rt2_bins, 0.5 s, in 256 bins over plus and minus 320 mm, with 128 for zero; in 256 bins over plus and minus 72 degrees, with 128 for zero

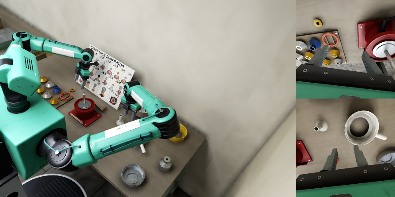R 543 -178 177, -1 -1 -100, 2 -100 1, 41. L 537 253 151, -28 10 -95, -32 -95 0, 86. Base. Camera -201 -720 1171, 63 38 -67, 62 -77 15

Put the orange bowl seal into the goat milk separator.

0 145 161 99 127 129 128 161 110 159 98 132 139 115 56 128 128 128
